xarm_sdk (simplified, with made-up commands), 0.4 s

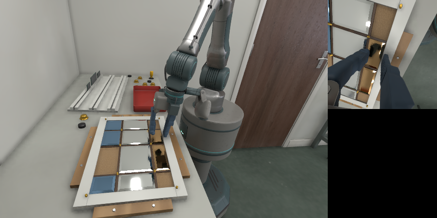R 336 310 33, 14 0 -99, -99 -1 -14, 34. Base. Camera 440 808 405, -17 -86 -48, -99 15 8
arm.set_servo_cartesian([335.8, 309.8, 33.2, -171.9, 0.0, -89.4])
arm.set_gripper_position(321)
base.move(0.0, 0.0, 0.0)

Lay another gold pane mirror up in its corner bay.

arm.set_servo_cartesian([339.1, 304.1, 42.5, -171.9, 0.0, -89.4])
base.move(0.1, 0.0, 0.0)
